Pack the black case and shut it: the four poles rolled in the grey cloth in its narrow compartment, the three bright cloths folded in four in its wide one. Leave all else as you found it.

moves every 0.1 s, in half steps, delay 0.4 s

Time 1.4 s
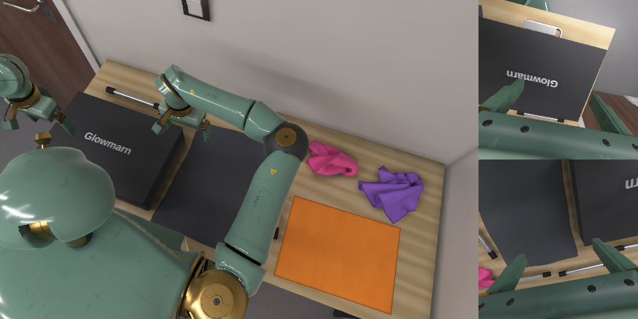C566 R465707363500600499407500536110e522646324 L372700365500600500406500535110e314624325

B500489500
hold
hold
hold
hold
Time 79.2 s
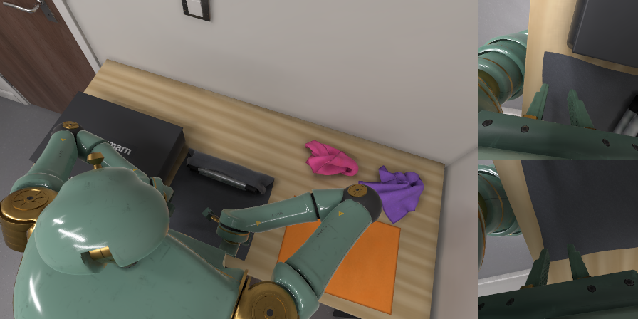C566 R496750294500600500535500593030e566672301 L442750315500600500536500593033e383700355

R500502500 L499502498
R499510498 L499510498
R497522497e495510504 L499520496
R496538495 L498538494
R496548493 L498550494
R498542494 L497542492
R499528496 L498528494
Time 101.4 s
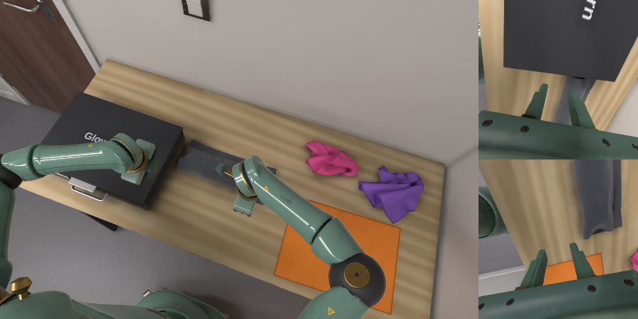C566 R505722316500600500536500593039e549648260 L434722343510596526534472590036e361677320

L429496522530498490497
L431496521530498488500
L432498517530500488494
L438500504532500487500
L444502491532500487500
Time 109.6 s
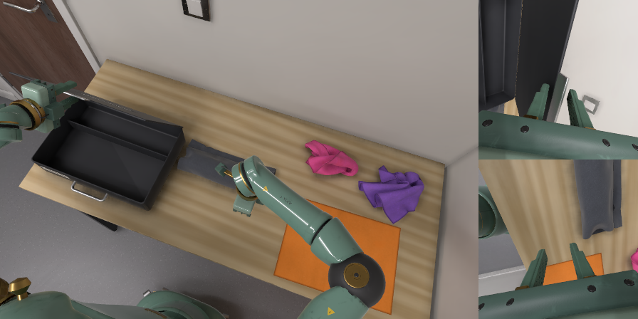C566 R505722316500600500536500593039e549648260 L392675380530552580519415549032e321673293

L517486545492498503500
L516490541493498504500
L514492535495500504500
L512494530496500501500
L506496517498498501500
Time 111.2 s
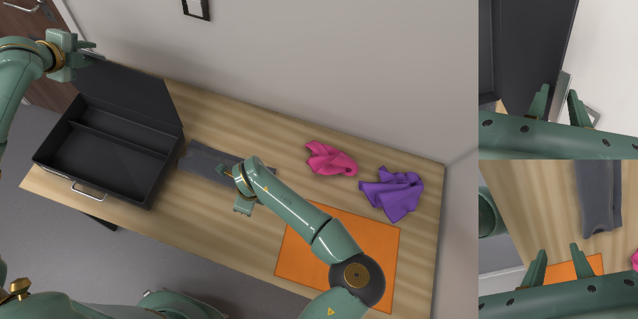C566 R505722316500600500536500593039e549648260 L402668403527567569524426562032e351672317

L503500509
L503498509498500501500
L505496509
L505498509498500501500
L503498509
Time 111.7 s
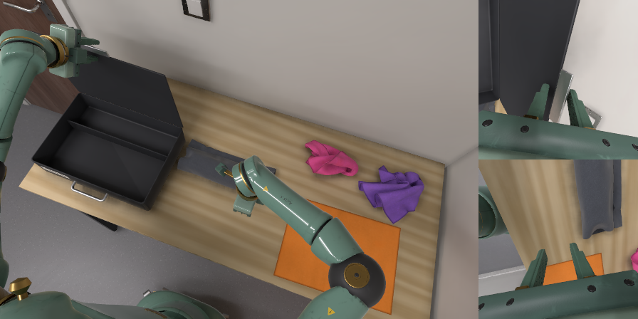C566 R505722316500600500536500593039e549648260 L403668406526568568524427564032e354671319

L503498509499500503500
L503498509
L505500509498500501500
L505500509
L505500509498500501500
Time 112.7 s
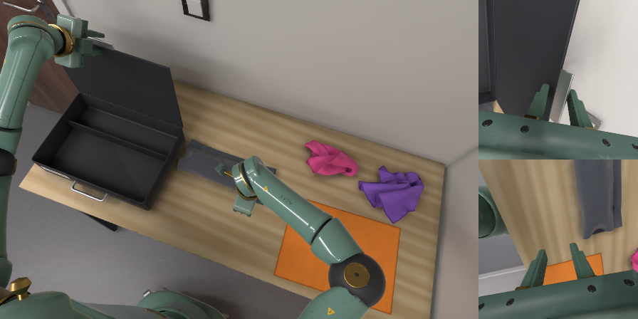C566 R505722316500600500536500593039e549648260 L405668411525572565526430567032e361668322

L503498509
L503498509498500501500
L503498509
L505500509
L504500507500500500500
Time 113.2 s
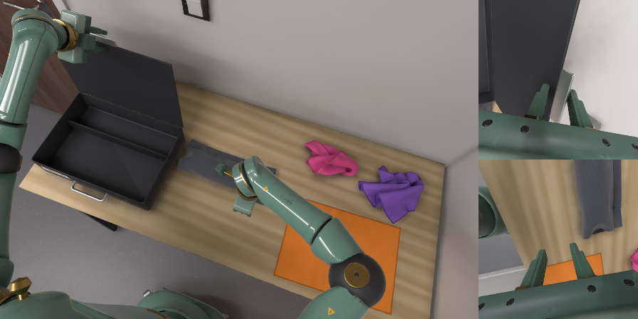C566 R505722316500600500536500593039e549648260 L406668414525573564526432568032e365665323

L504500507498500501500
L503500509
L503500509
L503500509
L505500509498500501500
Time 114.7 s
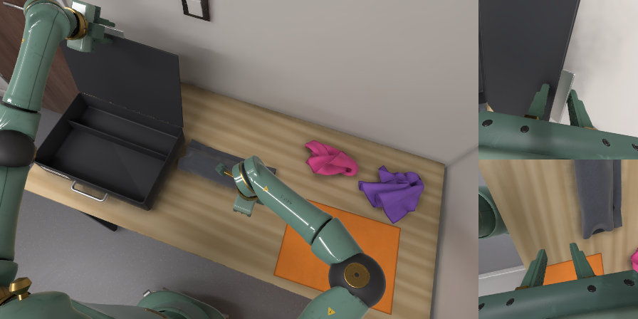C566 R505722316500600500536500593039e549648260 L410669423524575561527434570032e377657325

hold
hold
hold
R501498497 L497492492
R503498497 L495482485
R506494494 L490468470
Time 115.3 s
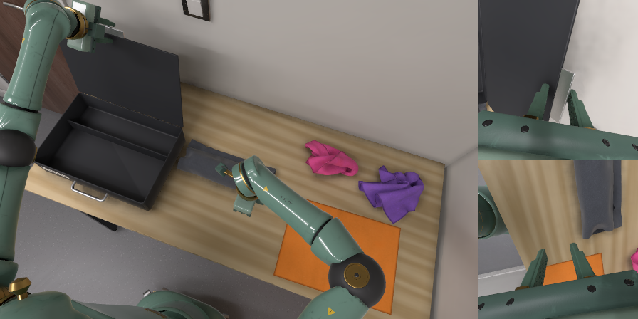C566 R505722316500600500536500593039e549648260 L410669422524575561527434570032e378657325

R511492488500500500503 L490462457498500501505
R514490485 L499482441495500504500
R518490484500500500497 L514508430491500505509
R523488482 L526530426487500504500
R527486478 L533542423485500505505
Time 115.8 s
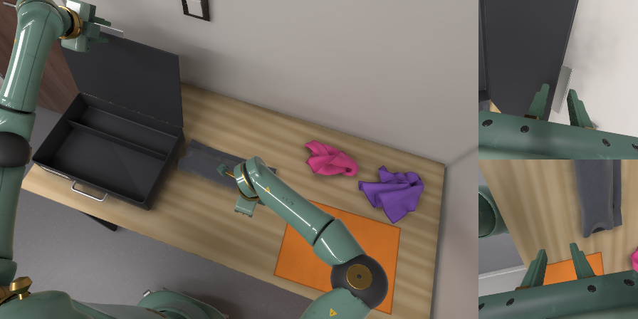C566 R507721315500600500536500593041e551647259 L408664417524575561527434570034e372659325

R528484476 L535548421485500505500
R529482473 L534550419485500505506
R531482473 L535550421483500506500
R531482473500500500503 L535550421483502506506
R531484473 L537550422483502506500
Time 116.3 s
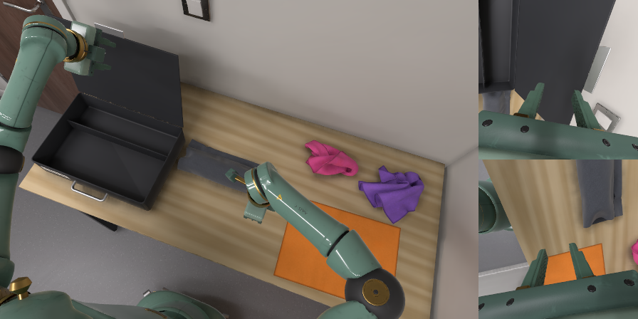C566 R513718310500600500536500593038e555646254 L414670399520581554529442576048e366666323

R529482473500500500494 L539550422483500506505
R530482475 L542548425485500505500
R530482475 L548548429485500505505
R532482475 L553548432485500505500
R531484473497500499500 L556546433485500505505
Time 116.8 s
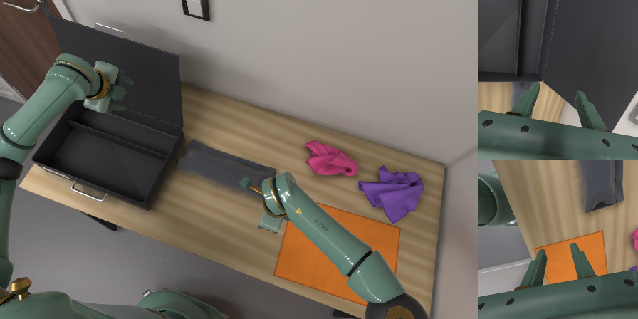C566 R521714303500600501536499593041e561643244 L424684378516589543532454583065e362671322

R531484473 L556546433485500505500
R529482473500500500503 L554546434485502505505
R530482475500500500500 L554546434485502505500
R530482475500500500497 L554544435485500505505
R529482473 L554546435487500504500
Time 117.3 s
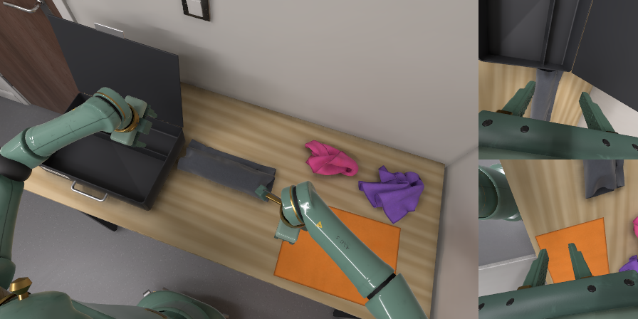C566 R531709295500600500536500593035e566641233 L440698357511595530534469589075e369673323

R529484473 L554546434487500504505e554520499
R530484475497500499500 L554544434487500504500e558522496
R527484478 L554544435487502504505e557520494
R523486480 L554544435485500505500e558520489
R520488483500500500503 L552544434485500505504
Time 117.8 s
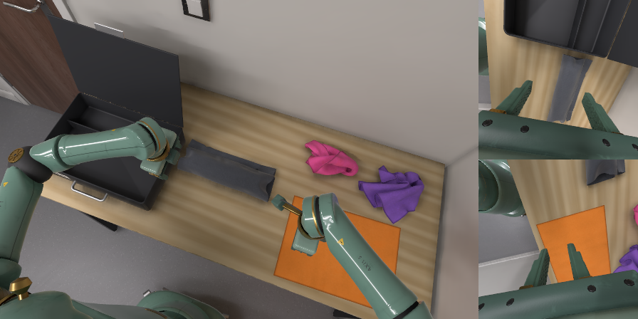C566 R539704288499600501536499593032e570641222 L455712339506598517535482592090e382676324

R516490486 L547540440489500504500
R511494488500500500495 L542534450491500503500
R506496494 L530524465492500503500
R503496497 L518514477
R501496497 L507506489497500499500
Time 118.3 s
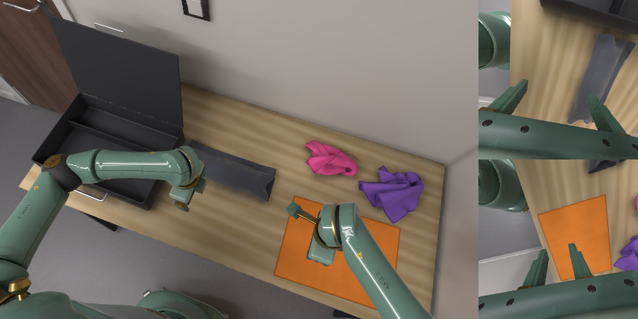C566 R545701284500600500536500593035e571640216 L468723323501600505536495593099e395680322

L501500497499500498504
hold
hold
hold
L497500499500500500504
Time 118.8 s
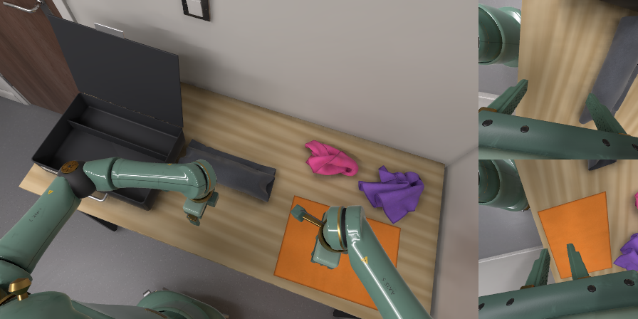C566 R547700283500600500535500593030e571641214 L474728316499600500535500594099e403683319

L497500499500500500497
hold
hold
B501500500
B503500500
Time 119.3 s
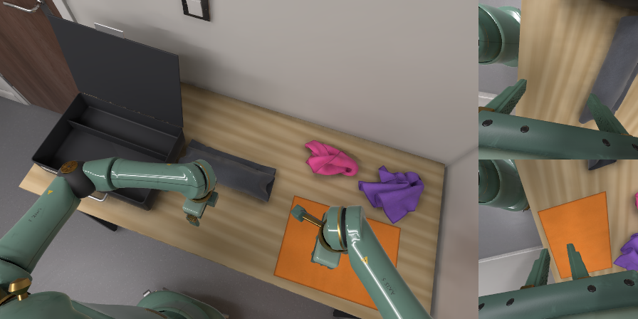C566 R547700283500600500536500593030e571641214 L474728316500600500535500594100e403683319

B506500500
B510500500
B513500500
B516500500
B519500500
R500500500 B521500500
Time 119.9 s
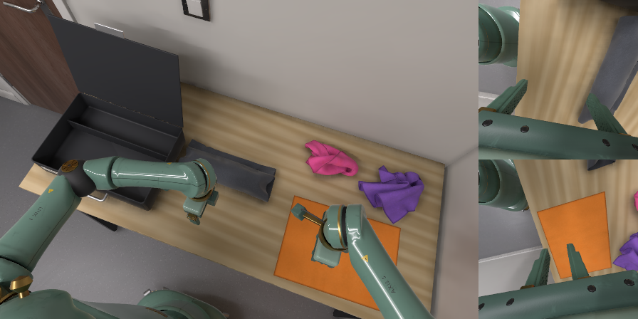C566 R547700284500600500536500593030e572641216 L475728318500600501535500594100e404683322

B522500500
B524500500
B525500500
B525500500
B526500500
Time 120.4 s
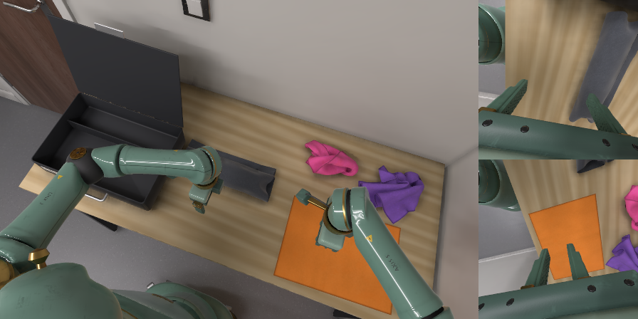C566 R551700294500600500535500593030e576641226 L478728328500600500535500594100e408683331

B525500500
B524500500
B523500500
B521500500
B518500500
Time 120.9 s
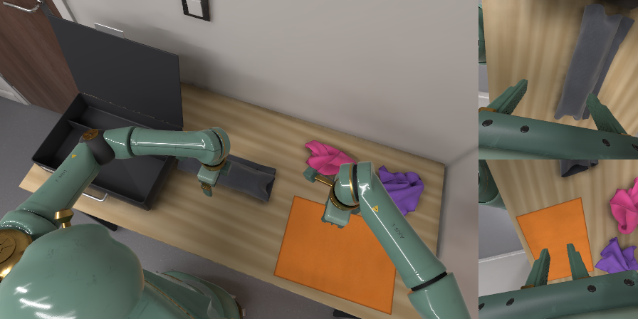C566 R555700305500600500536500593030e580641237 L483728339500600500535500594100e412683342

B515500500
B513500500
L499498498 B510500500
B506500500
hold
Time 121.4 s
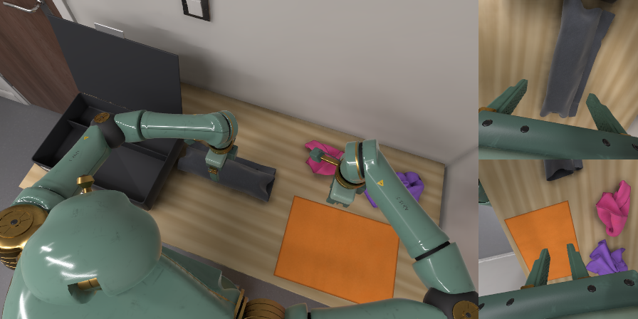C566 R560700317500600500536500593030e584641248 L487728351500600500535500594100e416683353

hold
hold
hold
L500510500
L499522498
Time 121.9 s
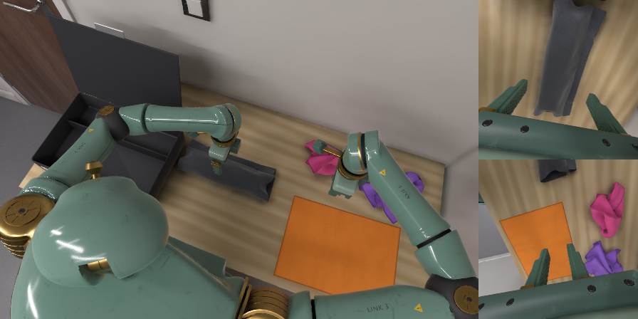C566 R561700321500600500536500593030e586641252 L489728355500600500535500594100e418683357

L499540498
L501554497
L501564497
L501566497
L499566498
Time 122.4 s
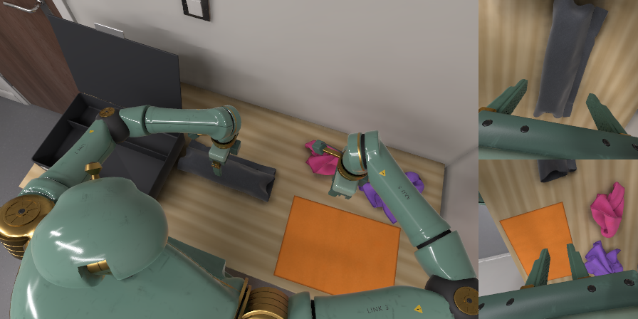C566 R561700321500600500536500593030e586641252 L489731355500600500536500593100e417687356

L499560498
L499544498499500498500e498534482
L500528500
L500512500
hold
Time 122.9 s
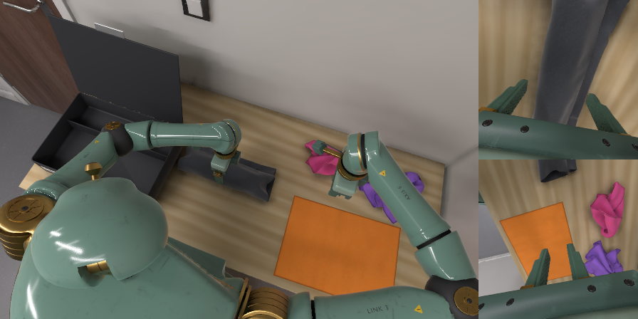C566 R561700321500600500536500593030e586641252 L489748354499600500536500593100e417696352

hold
hold
L500500500
L500504500
L499506498
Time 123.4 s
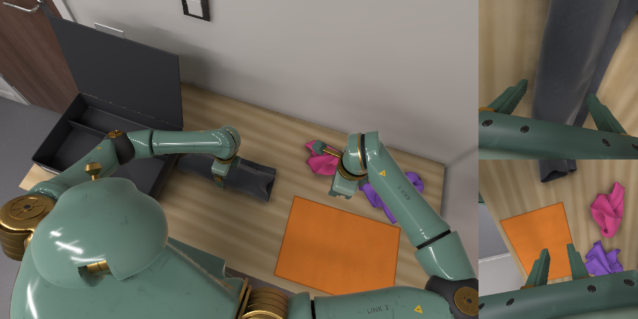C566 R561700321500600500536500593030e586641252 L489755354500600500536500593100e417701349

L499508498
L499510498
L497510499
L498510501
L500510500
L499510498
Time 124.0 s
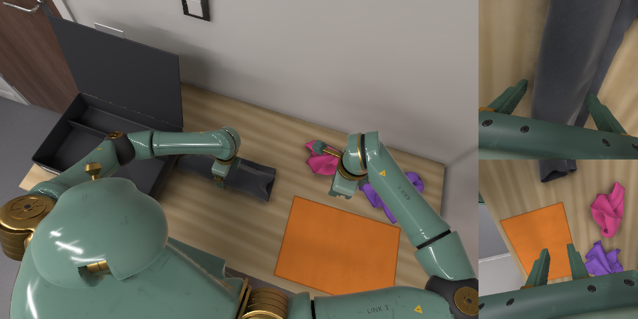C566 R561700321500600500536500593030e586641252 L489757354500600500536500593100e417702348

L499510498
L500508500
L500506500
hold
hold
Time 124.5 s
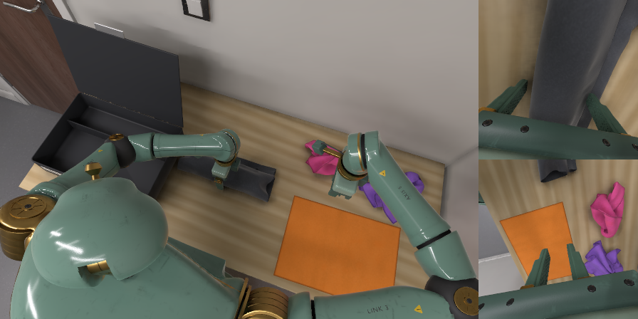C566 R561700321500600500536500593030e586641252 L489760354500600500536500593100e417703348

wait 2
L499502498500500500494
hold
L500500500500500500497
L500498500
L500498500500500500494
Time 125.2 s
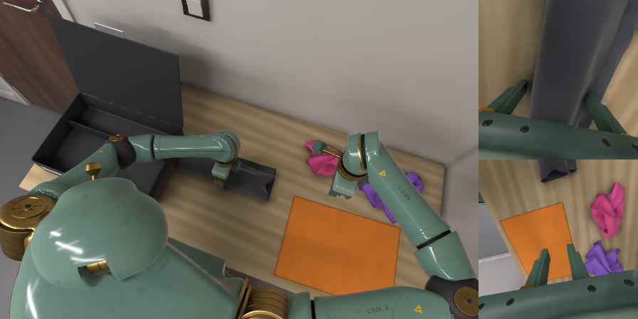C566 R561700321500600500536500593030e586641252 L489761354500600500536500593100e417704347

hold
L499498498500500500495
hold
L498500501
hold
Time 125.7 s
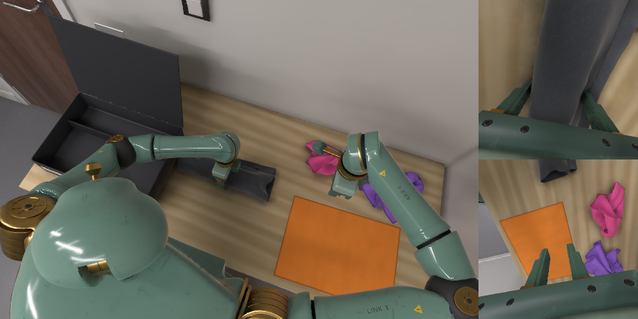C566 R561700321500600500536500593030e586641252 L489761354500600500536500593085e417704347

L500500500500500500494
hold
L499498498500500500497
hold
hold
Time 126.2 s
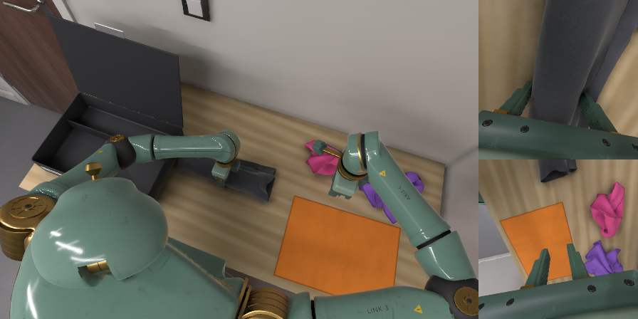C566 R561700321500600500536500593030e586641252 L489761354500600500536500593073e417704347

hold
L500500500500500500494
hold
hold
hold
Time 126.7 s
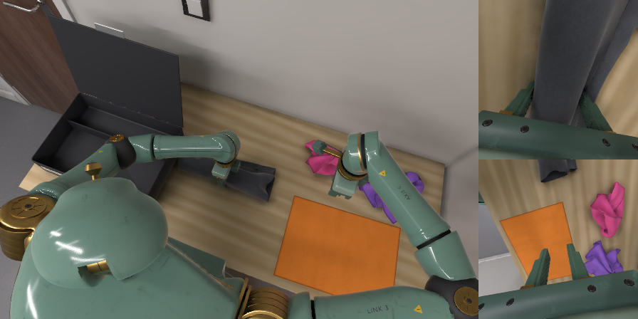C566 R561700321500600500536500593030e586641252 L489761354500600500536500593071e417704347

L499498498500500500494
hold
L500500500500500500497
hold
hold
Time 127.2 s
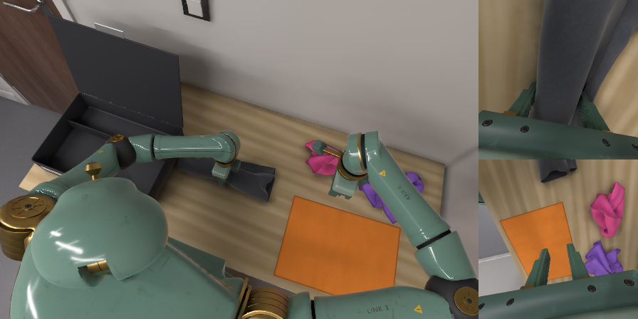C566 R561700321500600500536500593030e586641252 L489761354500600500536500593065e417704347

hold
L498498501500500500496
hold
hold
L499500498
